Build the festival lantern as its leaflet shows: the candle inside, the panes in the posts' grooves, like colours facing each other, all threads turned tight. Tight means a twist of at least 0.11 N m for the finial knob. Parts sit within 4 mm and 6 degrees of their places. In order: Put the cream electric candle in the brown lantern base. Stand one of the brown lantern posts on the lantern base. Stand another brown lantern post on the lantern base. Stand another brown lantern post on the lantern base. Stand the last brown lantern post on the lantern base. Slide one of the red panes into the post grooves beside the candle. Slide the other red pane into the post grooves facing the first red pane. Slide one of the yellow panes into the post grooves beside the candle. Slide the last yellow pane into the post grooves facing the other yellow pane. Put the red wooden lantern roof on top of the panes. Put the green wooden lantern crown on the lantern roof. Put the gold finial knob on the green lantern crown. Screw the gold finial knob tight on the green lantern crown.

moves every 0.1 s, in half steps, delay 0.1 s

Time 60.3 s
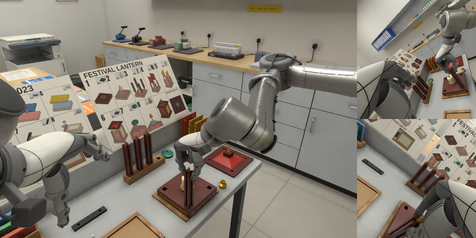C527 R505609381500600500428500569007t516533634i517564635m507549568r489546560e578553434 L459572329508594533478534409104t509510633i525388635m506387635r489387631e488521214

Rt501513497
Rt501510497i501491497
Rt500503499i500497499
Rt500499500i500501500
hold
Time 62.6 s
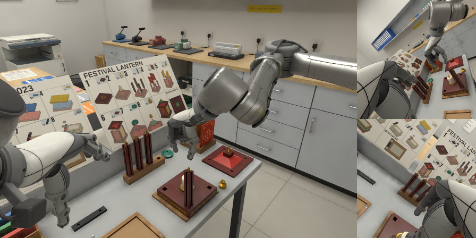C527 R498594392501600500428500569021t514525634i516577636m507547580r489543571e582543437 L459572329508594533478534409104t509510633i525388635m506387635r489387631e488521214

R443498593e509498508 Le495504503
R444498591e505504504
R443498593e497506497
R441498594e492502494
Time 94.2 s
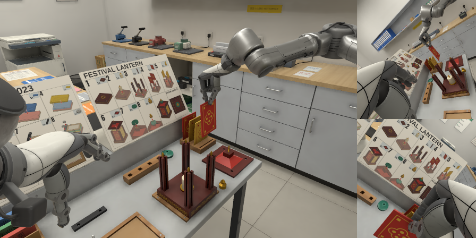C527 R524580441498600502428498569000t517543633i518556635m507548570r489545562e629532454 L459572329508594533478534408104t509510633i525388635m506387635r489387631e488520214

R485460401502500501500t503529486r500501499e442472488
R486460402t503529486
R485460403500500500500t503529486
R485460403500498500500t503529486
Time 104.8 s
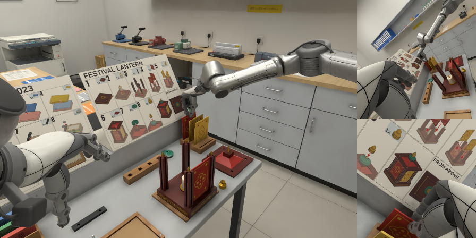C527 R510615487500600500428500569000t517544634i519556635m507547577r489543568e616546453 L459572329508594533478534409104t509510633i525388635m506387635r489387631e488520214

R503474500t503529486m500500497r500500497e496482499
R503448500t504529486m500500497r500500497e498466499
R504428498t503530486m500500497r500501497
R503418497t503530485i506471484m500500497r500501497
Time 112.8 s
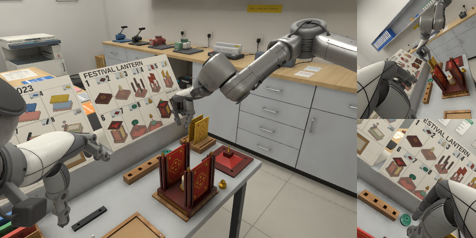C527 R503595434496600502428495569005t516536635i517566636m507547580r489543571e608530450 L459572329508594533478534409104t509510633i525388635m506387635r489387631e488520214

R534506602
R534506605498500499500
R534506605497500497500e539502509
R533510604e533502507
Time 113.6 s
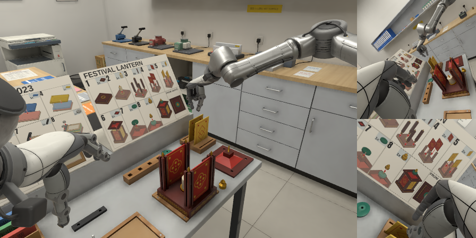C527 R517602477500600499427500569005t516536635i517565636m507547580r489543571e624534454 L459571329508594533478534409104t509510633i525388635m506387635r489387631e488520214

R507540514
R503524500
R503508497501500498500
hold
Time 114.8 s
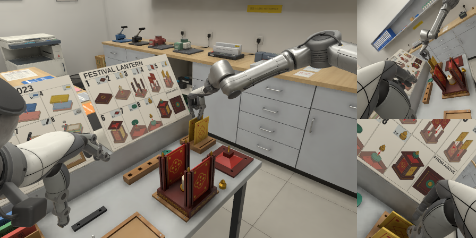C527 R517614481500600500427500569005t516536635i517565636m507547580r489543571e623540454 L459572329508594533478534408104t509510633i525388635m506387635r489387631e488520214

hold
hold
R501500498t500503500i500497500
R501500498t501506500i500494500
hold
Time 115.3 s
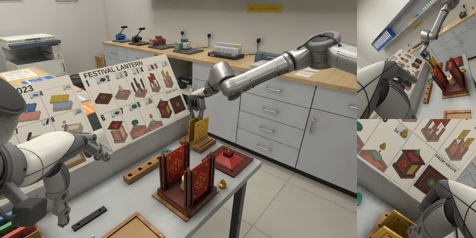C527 R517615481500600500427500569002t516537635i517564636m507547580r489543571e623541454 L459572329508594533478534409104t509510633i525388635m506387635r489387631e488520214

Rt501506500i501494500
R503494500t501505500i501494500
R503472500t500505498i501493498
R503446500t502517493i503482492m500500498r500500498e500464497
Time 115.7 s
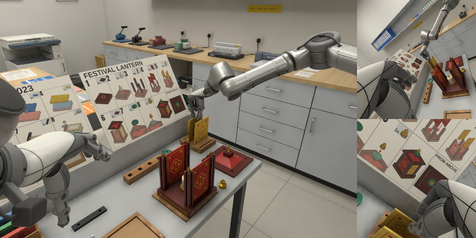C527 R517614481500600500427500569000t517542635i518559637m507547580r489543571e623540454 L459572329508594533478534409104t509510633i525388635m506387635r489387631e488520214

R503422500t503529486i505474486m500500496r500500497
R504406498t504534483i506471483r500500497
R502396491t504532484i506470483m500500497r500500497
R499392486500498500500t503531485m500500497r500500497
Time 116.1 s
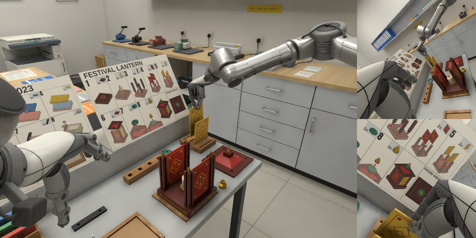C527 R517597480500600500427500569000t518544634i518557635m507547576r489544568e625529453 L459572329508594533478534409104t509510633i525388635m506387635r489387631e488520214

R496410471500490500500t503530485m500500497r500500497e498452490
R492430457500482500500t504530485m500500497r500500497e501458490
R490448447499472502500t504531485m500500497r500501497
R488462440499464502500t504530485m500500497r500501497
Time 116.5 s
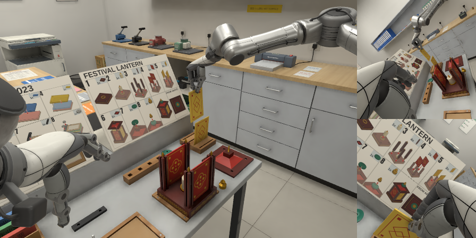C527 R515579473499600501421499561000t518544634i518557635m507547572r489544564e626520452 L459572329508594533478534409104t509510633i525388635m506387635r489387631e488520214

R487472434499462502500t504530485m500500497
R487476429499462502500t504530485m500501497r500501498
R487478426499462502500t504530485
R485480422499462502500t504530485r500502499
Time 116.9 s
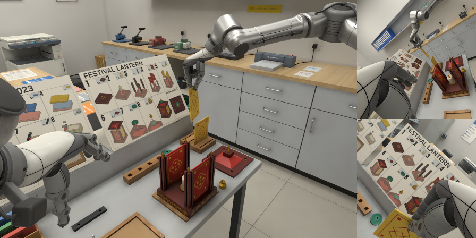C527 R512573458498600500407498536000t518544634i518557635m507548569r489545561e626518451 L459572329508594533478534409104t509510633i525388635m506387635r489387631e488520214

R485480422499462502500t504530485e481490494
R484478423499462502500t504530485e480488493
R485478425499462502500t504530485e474492494
R486480423499462502500t504530485e471496494
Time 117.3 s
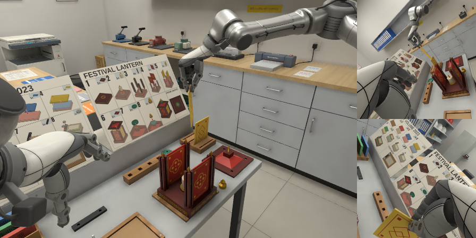C527 R508568441497600500400498508000t518544634i518557635m507548568r489547560e622515450 L459572329508594533478534409104t509510633i525388635m506387635r489387631e488520214

R486480423499462502500t504530485
R485478425499462502500t504530485
R485478425499462502500t504530485
R485478425499462502500t504530485
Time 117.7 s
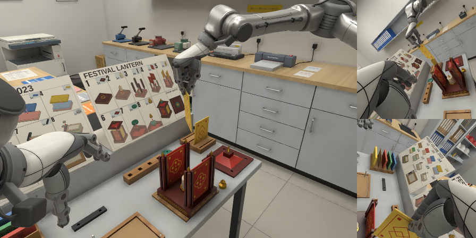C527 R503564425497600499402497479000t518544634i518557635m507548568r489547560e616515448 L459572329508594533478534408104t509510633i525388635m506387635r489387631e488520214

R486478423499462502500t504530485
R487480426499462502500t504530485e455502485
R485482427499462502500t504530485
R487482429499464502500t504530485
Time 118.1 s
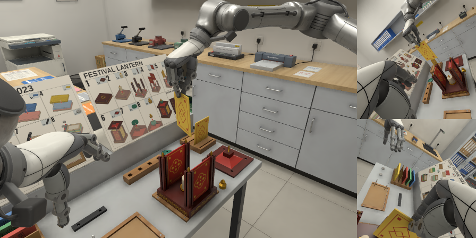C527 R499560408496600498413495452000t518544634i518557635m507548568r489547560e606515445 L459572329508594533478534408104t509510633i525388635m506387635r489387631e488520214

R490490437497464500500t504530485
R491502445499464502500t504530485
R490522453500474500500t504530485
R494540458500486500500t504530485e465520489
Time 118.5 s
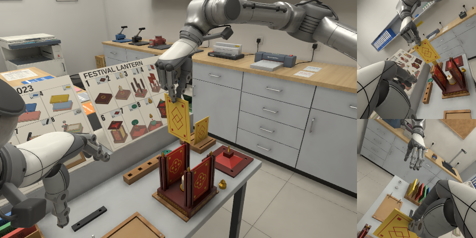C527 R496560394496600496429495430000t518544634i518557635m507548568r489547560e597519443 L459572329508594533478534408104t509510633i525388635m506387635r489387631e488520214

R498546475t504530485
R503542490t504530485
R504526498t504530485
Rt504530485
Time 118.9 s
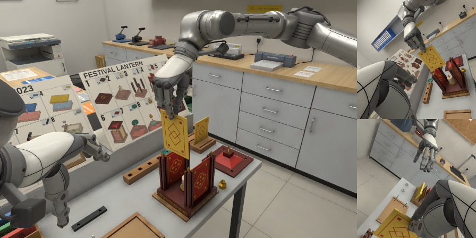C527 R495569390497600496431495428000t518544634i518557635m507548568r489547560e595523443 L459572329508594533478534409104t509510633i525388635m506387635r489387631e488520214

Rt504530485
Rt504530485
R506498500t504530485
R506500500497500503500t504530485
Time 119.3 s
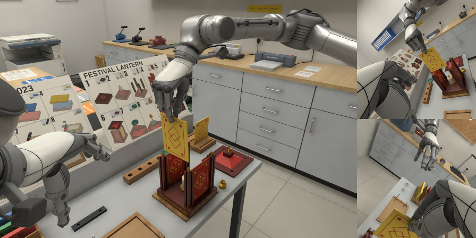C527 R495570390496600496431495428000t518544634i518557635m507548568r489547560e595523443 L459572329508594533478534409104t509510633i525388635m506387635r489387631e488520214

R506504502495502503500t504530485
R506506502495504503500t504530485
R506506502496504505500t504530485
R504508501496502505500t504530485
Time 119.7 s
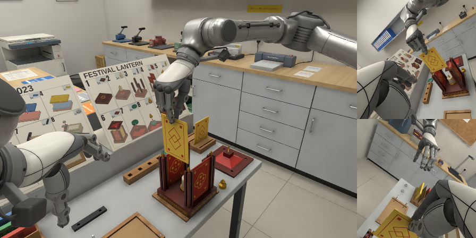C527 R495571390494600493430491429000t518544634i518557635m507548568r489547560e597525444 L459572329508594533478534409104t509510633i525388635m506387635r489387631e488520214

R504510501t504530485
R504512501499500502500t504530485i506469483
R503514500t504530485
R503514500t504530485
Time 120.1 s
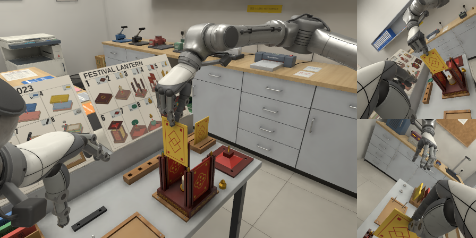C527 R496574390492599491430489430000t518544634i518557635m507548568r489547560e598527445 L459572329508594533478534409104t509510633i525388635m506387635r489387631e488520214

R504514498t504530485
Rt504530485
Rt504530485
Rt504530485
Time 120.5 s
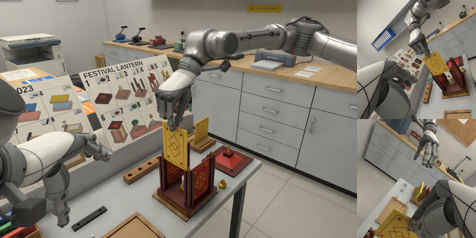C527 R496576390492599491430488430000t518544634i518557635m507548568r489547560e598528445 L459572329508594533478534409104t509510633i525388635m506387635r489387631e488520214

Rt504530485
R503500500t504530485
R503514500t504530485
R504528501t504530485e497510500
R504536501502500501500t504530485
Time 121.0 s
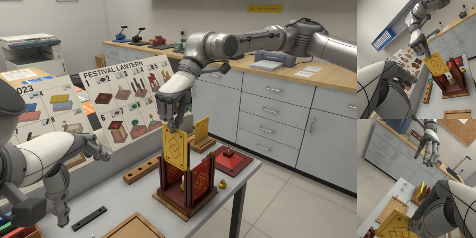C527 R496580390492599491430489430000t518544634i518557635m507548568r489547560e598530446 L459572329508594533478534409104t509510633i525388635m506387635r489387631e488520214

R503540500t504530485
R504552498t504530485
R503564500t504530485
R503568500t504530485
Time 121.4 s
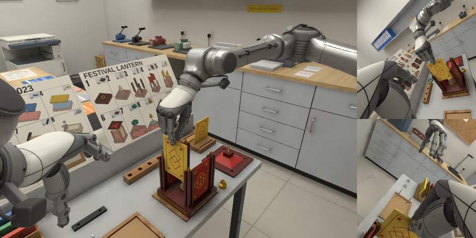C527 R496591390492599492430489430000t518544634i518557635m507548568r489547560e597536446 L459572329508594533478534409104t509510633i525388635m506387635r489387631e488520214

R504568501t504530485e494538500
R506558500t504530485e497532500
R504548498t504530485e496530499
R503536500t504530485e494524498
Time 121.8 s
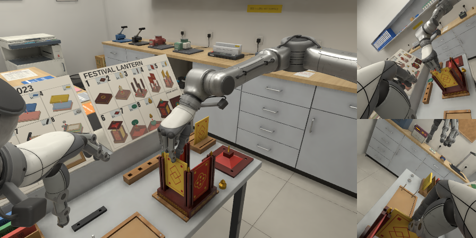C527 R496605390492599492430489430000t518544634i518557635m507548568r489547560e596543446 L459572329508594533478534409104t509510633i525388635m506387635r489387631e488520214

R503522500t504530485e494516498
R504512498t504530485e496512499
Rt504530485e496504499
Rt504530485
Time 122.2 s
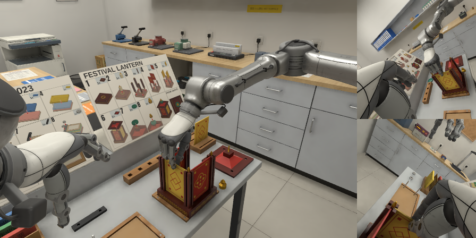C527 R496608390492599492430489430000t518545634i518557635m507548568r489547560e596545446 L459571329508594533478534409104t509510633i525388635m506387635r489387631e488520214

Rt504530485
Rt503523490i504476488
Rt501508497i501491497
R503500500t500499500i499500500
Ri499500500
Rt500499500i500500499
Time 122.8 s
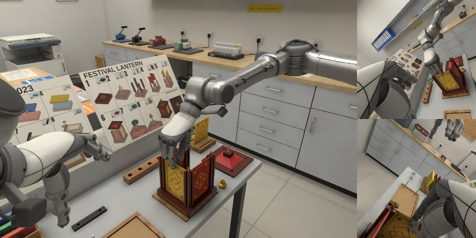C527 R496608390492599492430489430000t517542634i517559636m507548568r489547560e596545446 L459572329508594533478534409104t509510633i525388635m506387635r489387631e488520214

Ri500501500
Rt500498499i500503499
Rt499494500i499507500m500499503r500499503
Rt499493500m500497505r500499506
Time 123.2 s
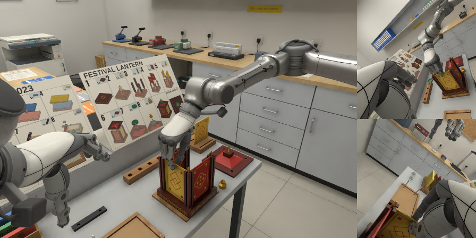C527 R496608390492599492430489430000t517540633i517562635m507548569r489546561e596545446 L459572329508594533478534409104t509510633i525388635m506387635r489387631e488520214

Rt499496501i499504500m500499507r500499506
Rr500499506
Rm500500503r500498505
R503494500m500500502
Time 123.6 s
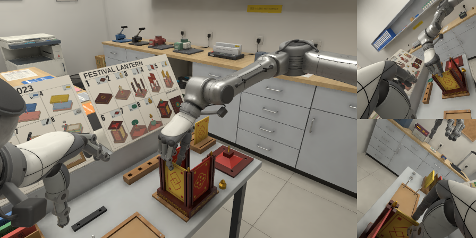C527 R496608390492599492430489430004t516536634i517566635m507547576r490544569e596545446 L459572329508594533478534409104t509510633i525388635m506387635r489387631e488520214

R503470500m500500502
R505444504m500500502r500500501
R510436519500504500500m500500502
R514442536500508500500m500500502e522464508
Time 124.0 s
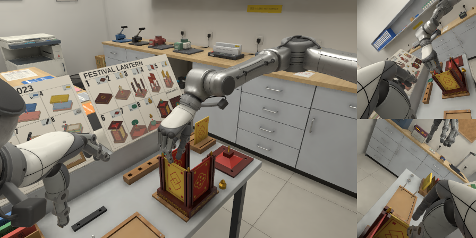C527 R496599392491599492429489430004t516536634i517566635m507546578r489544571e598540447 L459572329508594533478534409104t509510633i525388635m506387635r489387631e488520214

R518464544500518497500m500501502
R518484547500530497500
R519496552500536497500
R520498556500536497500
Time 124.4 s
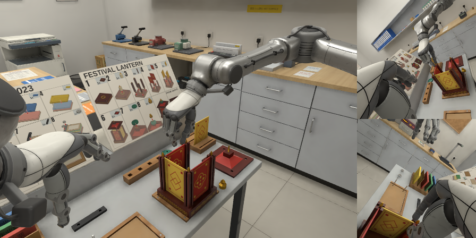C527 R500594402492599494416490446005t516536634i517566635m507547580r489544571e606534450 L459572329508594533478534409104t509510633i525388635m506387635r489387631e488520214

R522500561500534497500
R524502565500534497500
R524502568501536498500
R524502568501536498500
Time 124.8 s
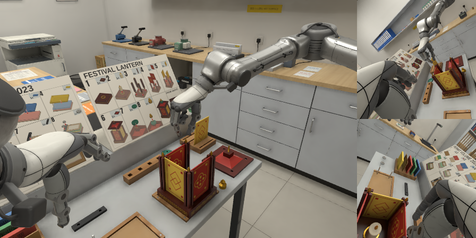C527 R504594416493600496405492470005t516536634i517566635m507547580r489544571e616533452 L459572329508594533478534409104t509510633i525388635m506387635r489387631e488520214

R525502566500536497500
R525502566500534497500e533502507
R524502568501534498500e527500505
R524502568503536497500
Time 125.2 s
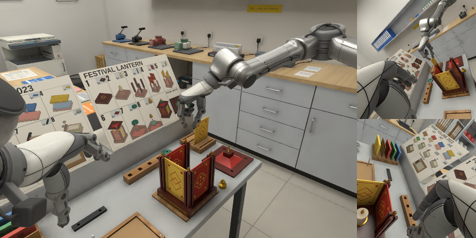C527 R509595431494600497400494497005t516536634i517566635m507547580r489544571e624533454 L459572329508594533478534409104t509510633i525388635m506387635r489387631e488520214

R524502568501536496500
R524502568500536497500
R524502565501534498500
R524502568503534497500
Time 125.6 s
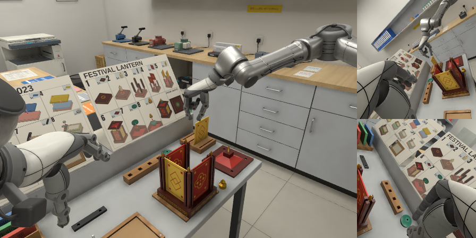C527 R514596446495600498403496524005t516536634i517566635m507547580r489544571e629535455 L459572329508594533478534409104t509510633i525388635m506387635r489387631e488520214

R524502568501536496500
R523502566500536497500
R522502563501536498500e500500500
R521504559503534497500
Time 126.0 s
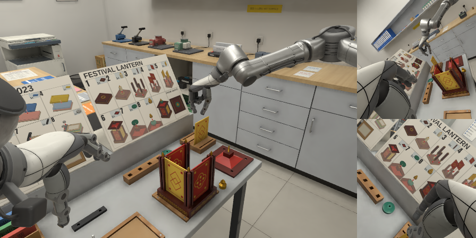C527 R519597461498600499413498549005t516536634i517566635m507547580r489544571e632535455 L459572329508594533478534409104t509510633i525388635m506387635r489387631e488520214

R519508552503534497500
R517516545500534497500
R516530543501524498500
R515542539501512498500
